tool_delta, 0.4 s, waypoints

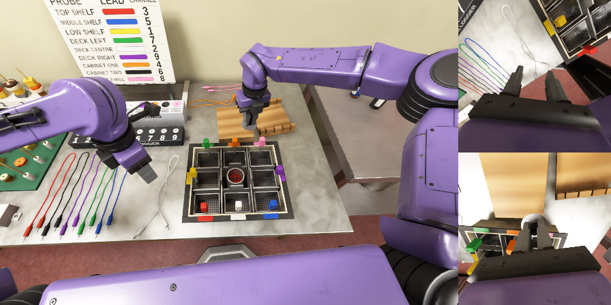R 70 478 436, -1 100 0, 95 0 30, 16. L -208 405 210, 0 100 -1, 70 -1 -72, 46. Base. Head -6 57. Camera 622, 0 84 54, 100 0 0

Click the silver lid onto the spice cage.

R421449465500499500484 L500500500 B500500500 E500500
